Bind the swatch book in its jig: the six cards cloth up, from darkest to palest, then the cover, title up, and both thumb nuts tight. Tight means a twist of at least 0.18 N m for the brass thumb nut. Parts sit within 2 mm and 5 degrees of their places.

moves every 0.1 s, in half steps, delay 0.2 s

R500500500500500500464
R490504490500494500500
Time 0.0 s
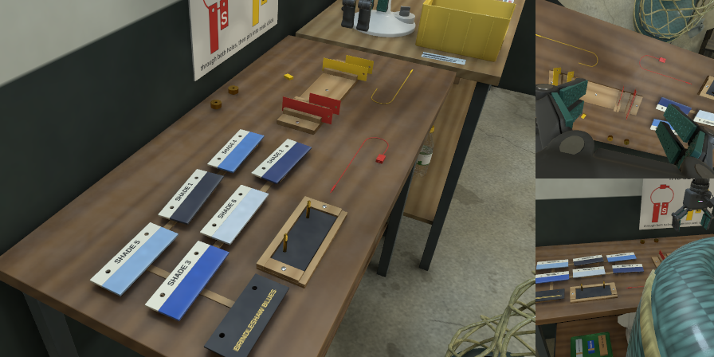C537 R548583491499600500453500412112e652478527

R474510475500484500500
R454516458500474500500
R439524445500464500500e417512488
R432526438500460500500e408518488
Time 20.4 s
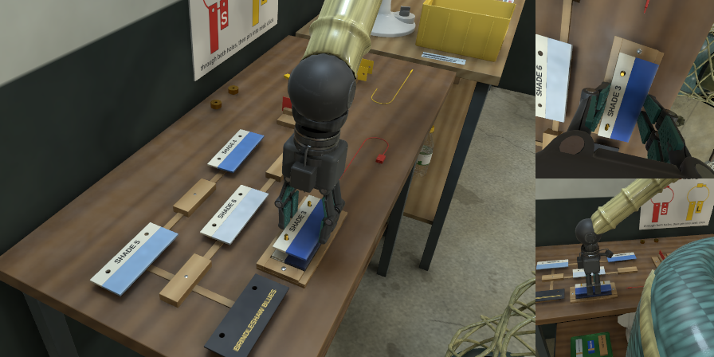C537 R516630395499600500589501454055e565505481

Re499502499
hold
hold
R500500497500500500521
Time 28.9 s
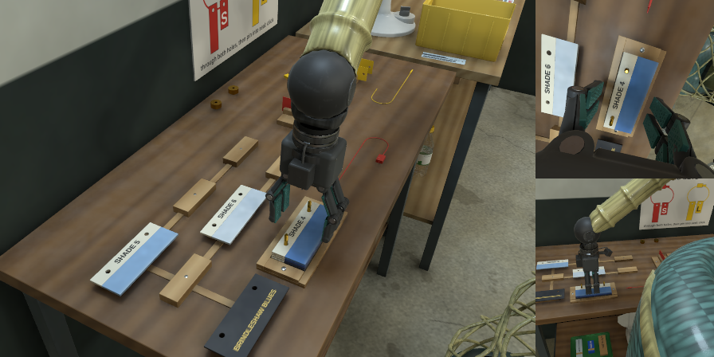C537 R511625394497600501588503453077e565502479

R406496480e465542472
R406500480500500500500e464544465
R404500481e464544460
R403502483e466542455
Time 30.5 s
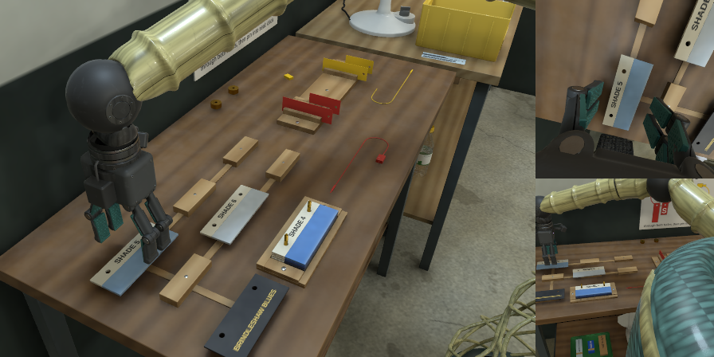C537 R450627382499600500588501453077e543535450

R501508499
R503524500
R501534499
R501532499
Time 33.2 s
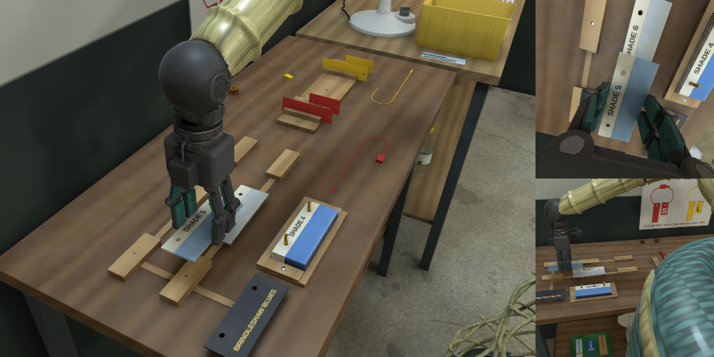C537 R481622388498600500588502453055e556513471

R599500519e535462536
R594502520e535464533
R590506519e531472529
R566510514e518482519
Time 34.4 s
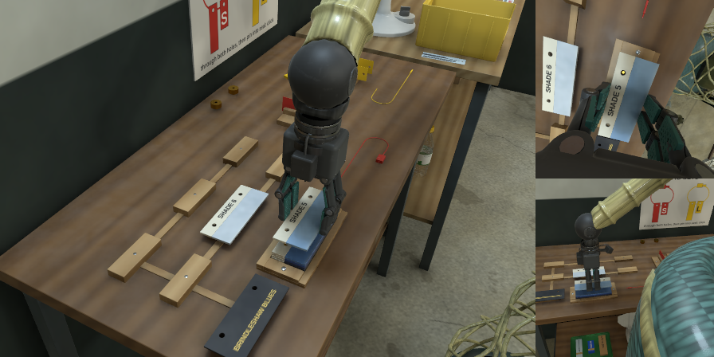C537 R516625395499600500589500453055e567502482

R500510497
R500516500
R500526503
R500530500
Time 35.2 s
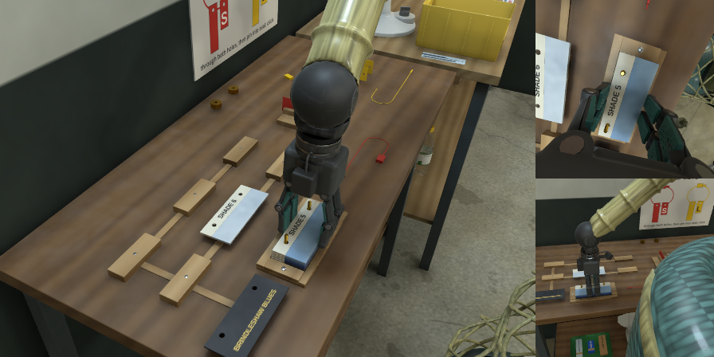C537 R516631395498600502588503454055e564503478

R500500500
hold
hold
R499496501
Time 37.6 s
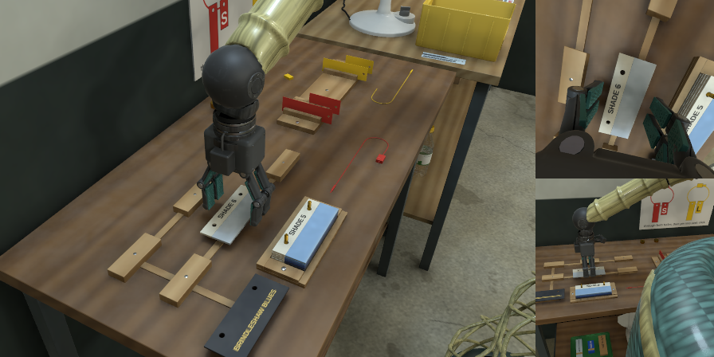C537 R487634408500600500589500455077e559517484

hold
R500500500
R500500500500500500468
hold
hold
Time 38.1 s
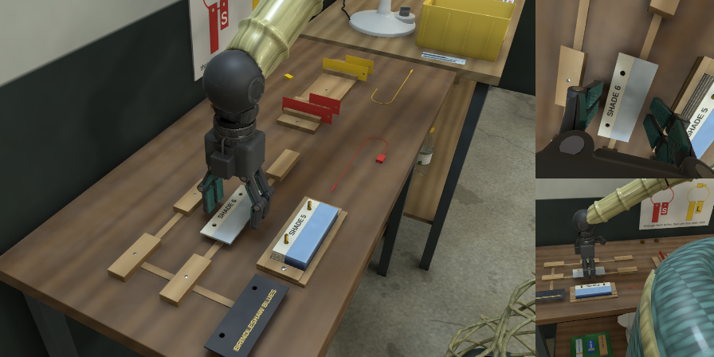C537 R487634408500600500589500455075e559518484

hold
R500496500
R501478499e506492506
R506458497e513480507
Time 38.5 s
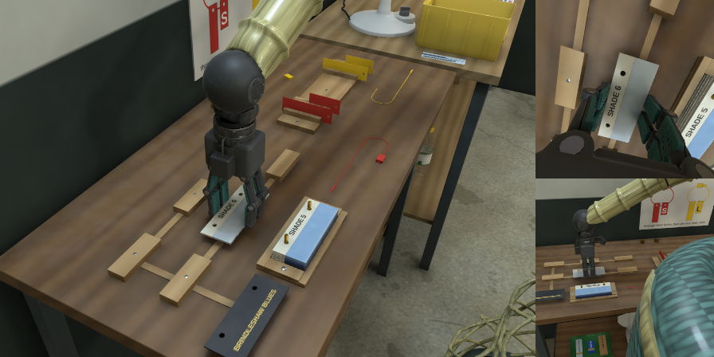C537 R487634408500600500589500455055e559517484

R527446488e520464506
R553448477e525454503
R574468468500502500500e523456498
R583490462e519464493
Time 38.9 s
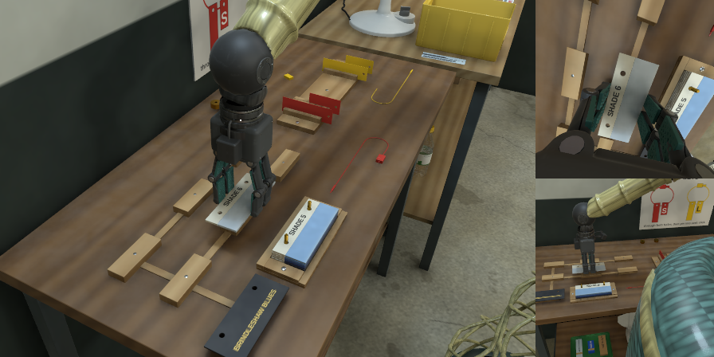C537 R491625406499600500589501455055e562513485

R583502462e513470490
R578506466500502497500e509476489
R558510474e503484489
R537514484e500494492
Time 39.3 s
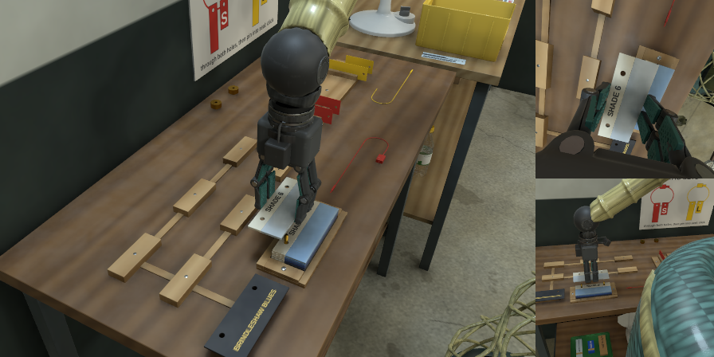C537 R511623397499600500589501454055e567502483

R517510492e499500496
Re500502500
hold
hold
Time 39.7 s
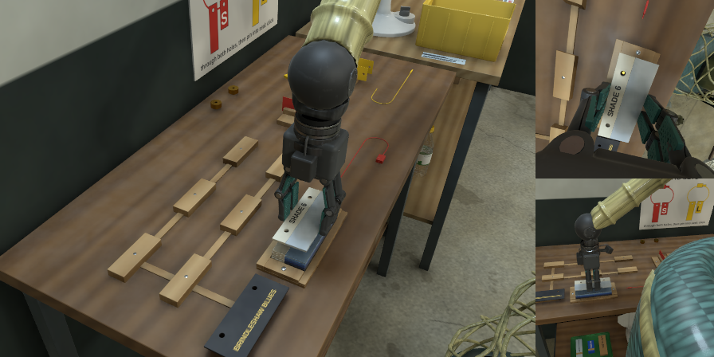C537 R516625395500600500589501453055e567501481

R501502499501500504500
R503506500504500507500
R503510500506500506500
R501514499
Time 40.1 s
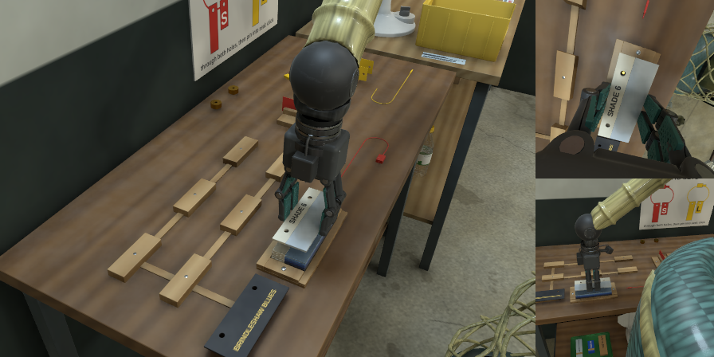C537 R516625395497600502588503453055e567500480

R500520500500500500500
R500522500
R500516500
hold
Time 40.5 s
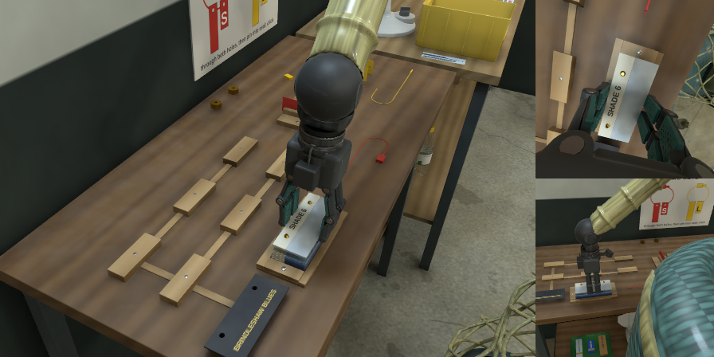C537 R516629395496600503588505453055e566500478

R500500500
hold
R500500500500500500521
hold
hold
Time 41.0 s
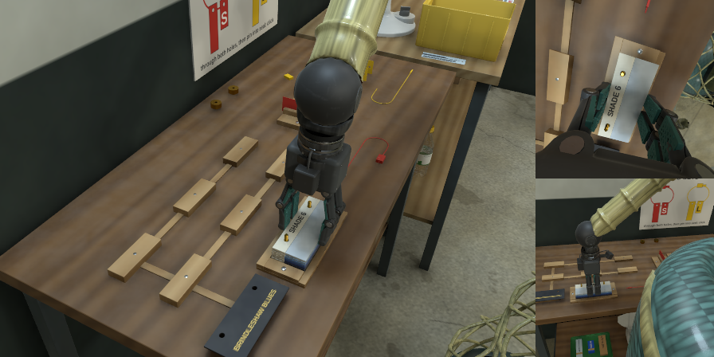C537 R516630395496600502588504454055e565501478

hold
R500498497
R496482490e500498500
R489466480e501494496
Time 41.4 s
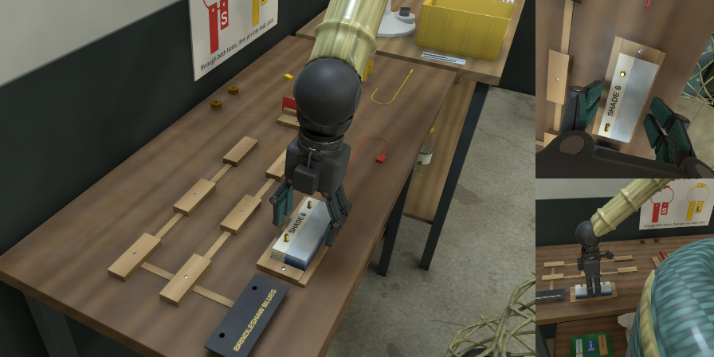C537 R516630395496600502588504454077e565501478

R475470457e489500474
R462482434499500499500e473514451
R453492420e464524440
R454498417499500499500e463528436
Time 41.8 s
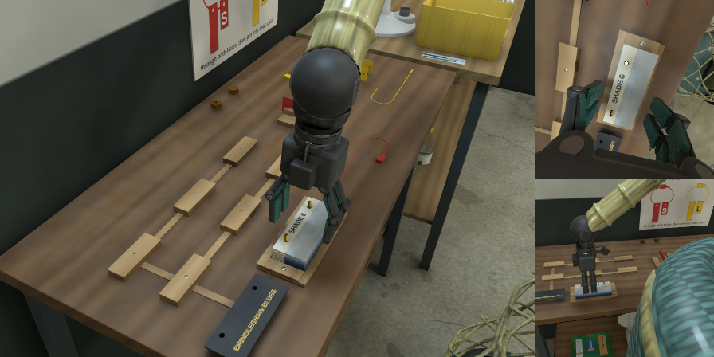C537 R512624388496600502588504453077e563502472

R455500418499500499500e463530433
R454500417499500499500e465532431
R455504421499500499500e470532434
R462508429e474534442
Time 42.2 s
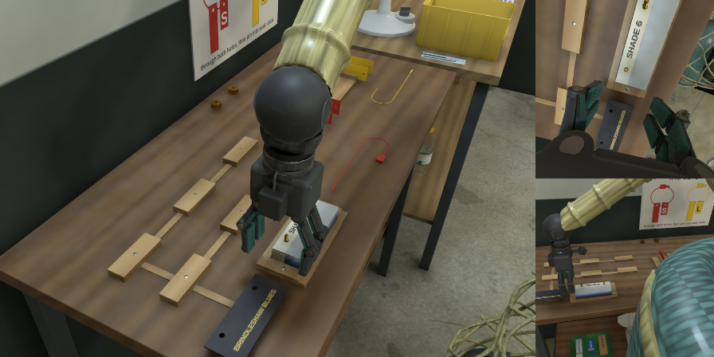C537 R502624370499600502588502453077e554509457

R473514449e481528457
R482516470499500501500e488520473
R492512486e495510489
Re499502499
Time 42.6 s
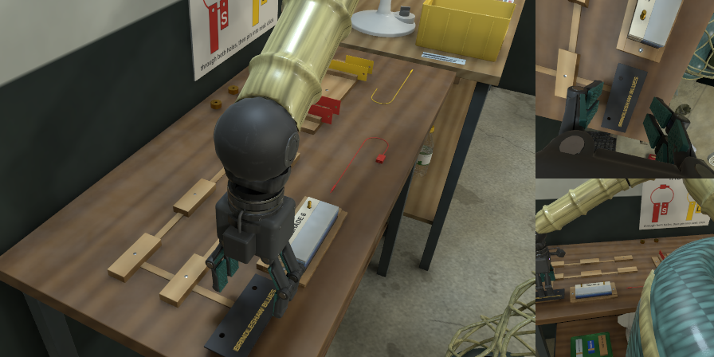C537 R494626356500600501588501453077e550515447

hold
hold
R500514500
R500530500
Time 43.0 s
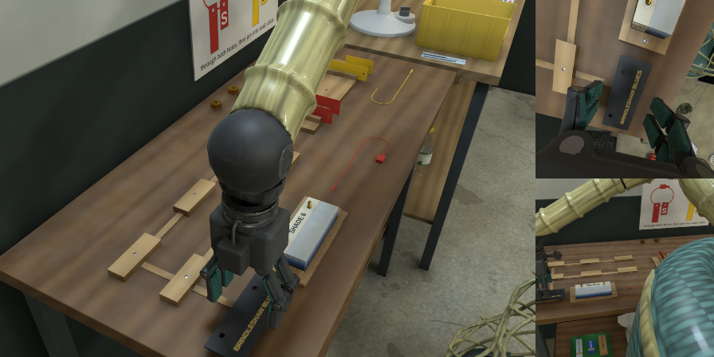C537 R493627355499600501588501453077e549516447

R500534500
R500526500
R501514501
hold
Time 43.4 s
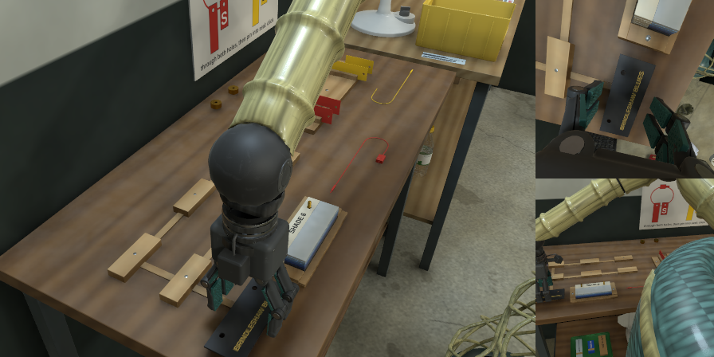C537 R493633355499600501589501453077e548518445

hold
hold
R501500499500500500467
hold
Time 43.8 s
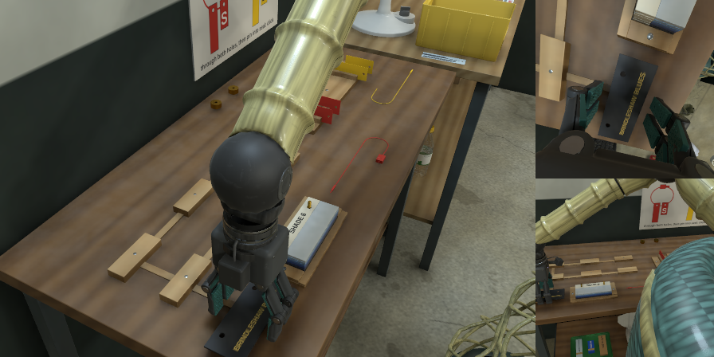C537 R493634355499600501589501453077e548518445

hold
hold
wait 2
R499486501
R500464503
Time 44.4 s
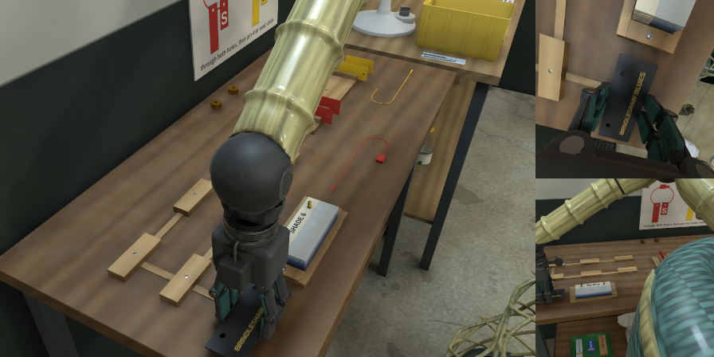C537 R494634355499600501589501453055e548518445

R511450520e515472530
R526446544e524462554
R537460567e531458570
R545482582e534464576
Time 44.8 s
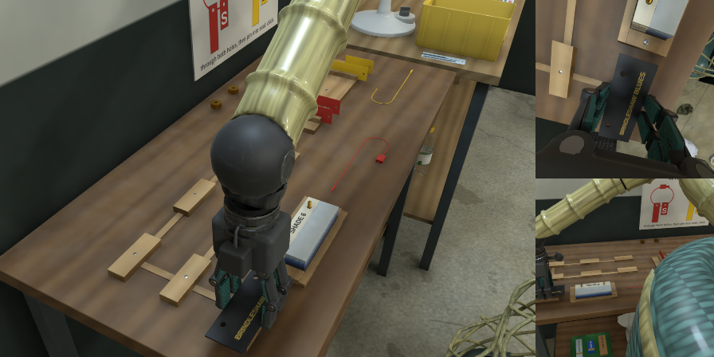C537 R494628357499600501588501453055e550515448

R549496589e535470580
R552500589500500497500e537476579
R549500586e537478576
R546502583e537480570
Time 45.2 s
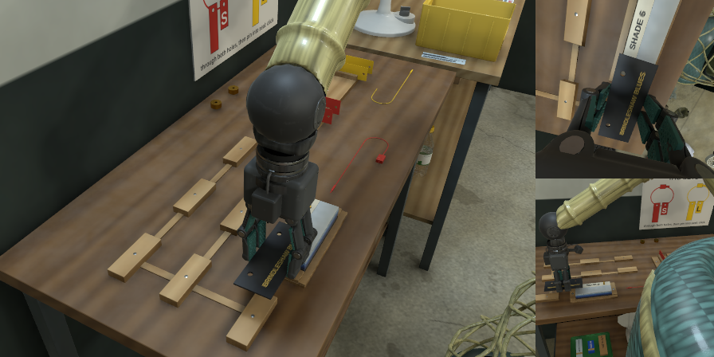C537 R504623374499600500588501453055e558506464

R540508570e531486556
R527514549e520496539
R515514527
hold
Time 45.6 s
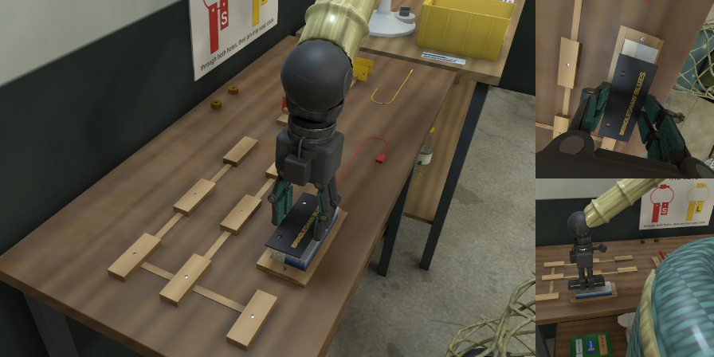C537 R514623392499600500589501453055e566502479

R501500501
hold
R500500500
R500502500500500503500
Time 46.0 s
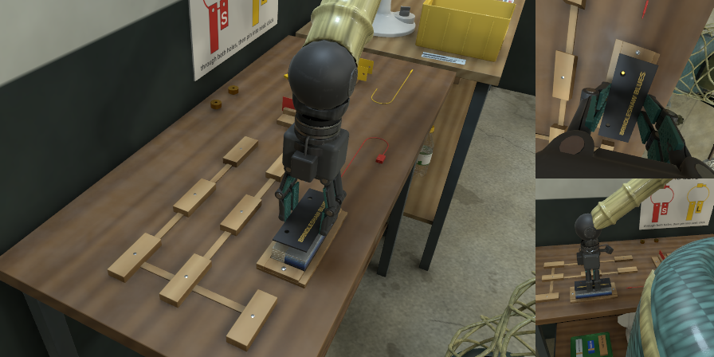C537 R516625395500600500589501453055e567502482

R501504499500502506500
R501508499500502506500
R503514500
R501518501
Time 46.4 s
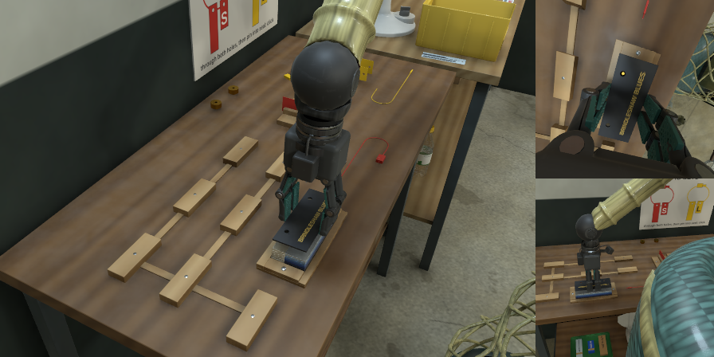C537 R516626395497600500588503453055e567501481

R500518500
R499512499
hold
hold
